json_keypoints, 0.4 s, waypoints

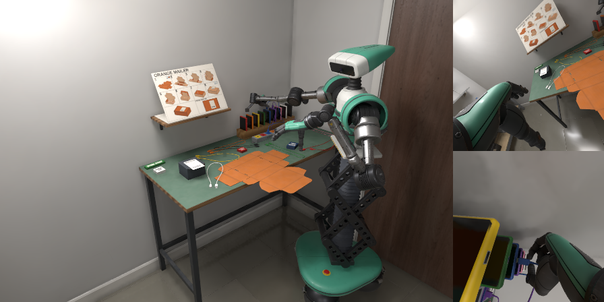R 388 -743 1034, -75 -29 -59, 25 -96 15, 0, tips 9 36 106, 19 55 107, 7 45 63, -10 43 56, -22 42 51. L 367 345 1207, 24 -13 -96, -84 46 -27, 96, tips 15 12 123, 21 -106 124, 4 -106 125, -13 -107 122, -28 -104 102. Base. Camera 536 1626 1763, 7 -91 -42, -100 -6 -4
{"right": {"points": [479.0, -708.7, 1104.7, 386.0, -733.5, 1032.4, 390.9, -752.6, 1035.3], "thumb": [8.9, 36.1, 106.2], "index": [19.3, 54.9, 106.7], "middle": [6.7, 45.2, 62.7], "ring": [-10.1, 43.2, 55.8], "little": [-22.0, 41.9, 51.0]}, "left": {"points": [338.7, 361.2, 1322.3, 318.4, 371.7, 1191.0, 416.3, 318.3, 1222.9], "thumb": [15.1, 12.0, 123.1], "index": [21.1, -105.7, 124.2], "middle": [4.0, -106.2, 125.3], "ring": [-12.5, -106.9, 121.5], "little": [-28.1, -104.4, 102.2]}, "base": [0.0, 0.0, 0.000]}

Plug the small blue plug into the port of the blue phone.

{"right": {"points": [479.2, -705.2, 1098.8, 386.4, -728.8, 1025.8, 391.2, -748.0, 1028.6], "thumb": [19.9, 56.7, 93.5], "index": [22.1, 37.9, 95.8], "middle": [6.6, 45.2, 62.7], "ring": [-10.3, 43.5, 56.1], "little": [-21.7, 41.9, 51.4]}, "left": {"points": [341.3, 358.0, 1322.6, 320.7, 368.8, 1191.4, 418.7, 315.3, 1222.9]}, "base": [0.1, 0.1, 0.000]}
